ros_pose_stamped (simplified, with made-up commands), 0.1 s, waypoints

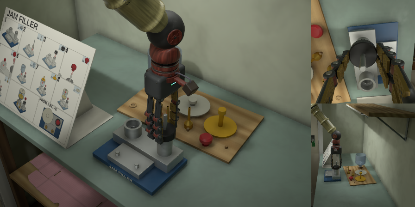R 723 -61 133, 0 -1 -100, -98 -22 0, 54. Camera 282 -686 810, 44 66 -62, 83 -55 0
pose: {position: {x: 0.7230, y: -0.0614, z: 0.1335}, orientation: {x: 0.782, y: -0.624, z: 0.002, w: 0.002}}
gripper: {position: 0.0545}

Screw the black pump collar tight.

pose: {position: {x: 0.7224, y: -0.0618, z: 0.1339}, orientation: {x: 0.532, y: -0.847, z: 0.003, w: 0.000}}
gripper: {position: 0.0498}
